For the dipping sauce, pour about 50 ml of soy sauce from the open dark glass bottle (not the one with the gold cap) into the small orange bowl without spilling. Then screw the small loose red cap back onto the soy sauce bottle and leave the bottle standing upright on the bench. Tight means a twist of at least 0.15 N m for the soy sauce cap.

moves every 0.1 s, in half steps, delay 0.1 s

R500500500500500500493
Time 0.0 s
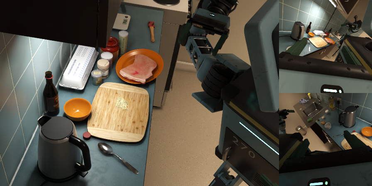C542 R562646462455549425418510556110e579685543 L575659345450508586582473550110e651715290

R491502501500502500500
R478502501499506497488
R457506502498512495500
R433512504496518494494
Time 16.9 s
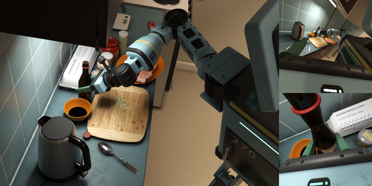C542 R467733500421557524529500596058e559670538 L575659345450508586582473550110e651715290

R502496501
R502486501
R500464500
R500448500
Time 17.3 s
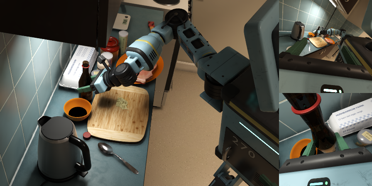C542 R467732500422557524529500596058e559670538 L574659345450508586582472550110e651715290

R503440499498498499500e525498509
R503442497496494499500
R506454494492490497500
R510470489487486493500
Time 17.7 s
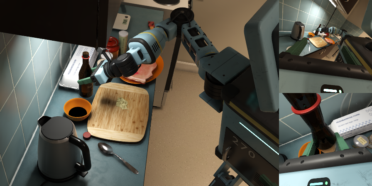C542 R467720499422558522527501596058e564669540 L575659345450508586582473550110e651715290

R514484484485480488500
R517494481481476487500
R520500479481476487500
R522502480482476485500
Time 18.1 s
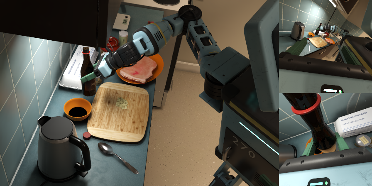C542 R470716496425566504514511598058e571666541 L575659345450508586582473550110e651715290

R522502480483474483500
R521504482483474483500
R522504480483474483500
R522504480483474481500
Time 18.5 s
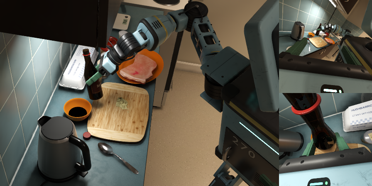C542 R474717492435574481498523597058e575662541 L575659345450508586582473550110e651715290

R523506483485476482500
R524508481486474480500
R524510481488474479500
R526510481488474479500
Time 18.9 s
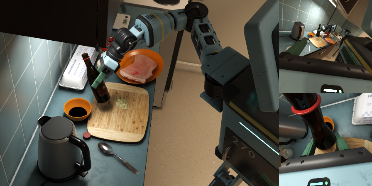C542 R479719488452579461484536592058e575664542 L575659345450508586582473550110e651715290

R526512481488474479500
R525512483490474480500
R526514486491474478500
R526516488493474476500
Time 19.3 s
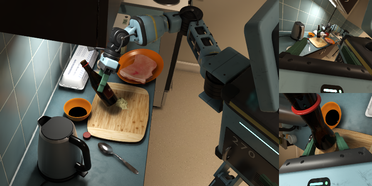C542 R485722484474581448473546585058e571668541 L575659345450508586582473550110e651715290

R524516485493474476500
R526516486495476477500
R526516488498476476500
R525518490498474476500
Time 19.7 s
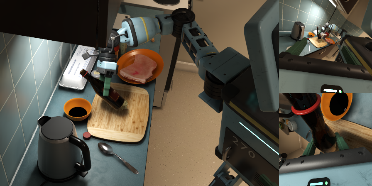C542 R490726481499581441467555576058e563670539 L575659345450508586582473550110e651715290

R525522490498474476500
R525522490500476477500
R522520491501478479500
R519516494502482482500
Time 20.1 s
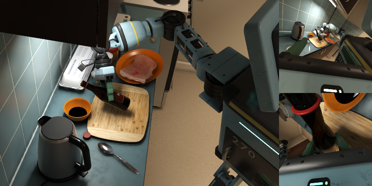C542 R495730479522578442464562570058e554672535 L575659345450508586582473550110e651715290

R514512496501486485500
R508506496501492492500
R503502499499496496500
R502498501
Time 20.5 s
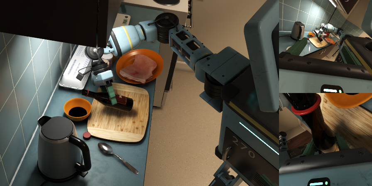C542 R499734478539575447463566566058e548673533 L575659345450508586582473550110e651715290

hold
hold
hold
hold
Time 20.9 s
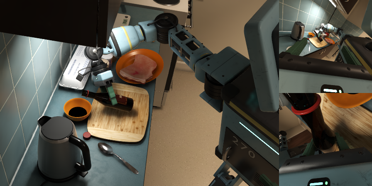C542 R499734478540575447463566565058e548673532 L575659345450508586582473550110e651715290

R502500501501500496500
R504504501503500492500
R504508499503500484500
R504512499504500478500
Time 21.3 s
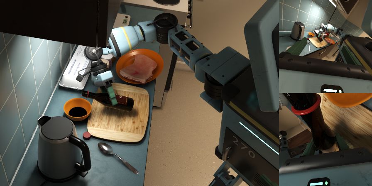C542 R500735478542574448465567566058e547673532 L575659345450508586582473550110e651715290

R506510500504500476500
R506506500504500476500
R504500501503500480500
R502494501502500482500
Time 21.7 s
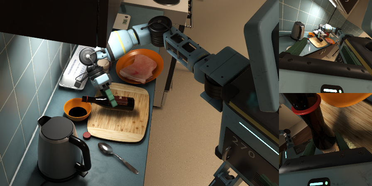C542 R501737478554567450477570568058e541676528 L575659345450508586582473550110e651715290

R502492501503500486500
R502492501501498490500
R502494501501500492500
R502496501502500494500
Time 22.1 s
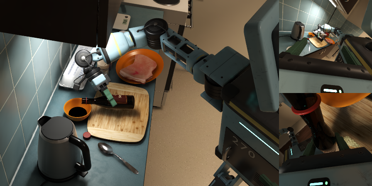C542 R501736478561562451484571569058e538677526 L575659345450508586582473550110e651715290

R500496500
hold
hold
hold
